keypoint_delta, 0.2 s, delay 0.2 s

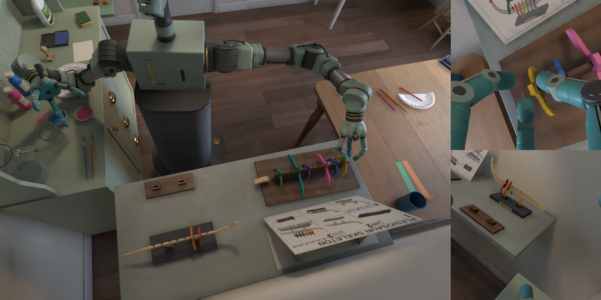R -536 756 511, 69 7 -72, -72 18 -67, 142, tips 0 -82 147, 71 41 147, -71 41 147. L 532 881 409, 13 76 -64, -98 0 -21, 25, tips 0 20 146, 17 -10 147, -18 -10 147. Base. Camera 1017, 4 90 43, 100 -5 0

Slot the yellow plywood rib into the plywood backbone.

R500500500 L499504499496499500505499501t500501500i500500500m500500500 B500500500
